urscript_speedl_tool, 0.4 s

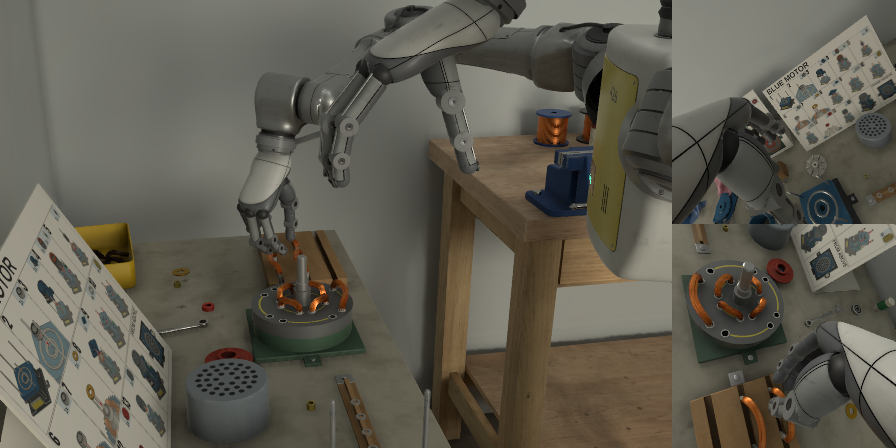R -85 473 1189, 23 93 30, -57 38 -73, 17, tips 16 34 135, 25 67 135, 6 67 136, -11 43 71. L 59 191 669, 0 100 0, 97 0 24, 104, tips 9 10 133, 25 -112 135, 6 -113 135, -11 -113 131. Base. Camera 566, 0 35 94, 100 0 0

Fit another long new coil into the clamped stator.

speedl(in_tool([-0.057, -0.009, 0.016, -0.02, 0.27, 0.65]), a=5) # right
rq_move(214) # right
set_thumb([0.000, 0.000, 0.000]) # right
set_index([0.000, 0.000, 0.000]) # right
set_middle([0.000, 0.000, 0.000]) # right
set_ring([0.000, 0.000, 0.000]) # right
speedl(in_tool([0.000, 0.000, 0.000, 0.00, 0.00, 0.00]), a=5) # left
rq_move(0) # left
set_thumb([0.000, 0.000, 0.000]) # left
set_index([0.000, 0.000, 0.000]) # left
set_middle([0.000, 0.000, 0.000]) # left
set_ring([0.000, 0.000, 0.000]) # left
set_base([0.000, 0.000, 0.000])
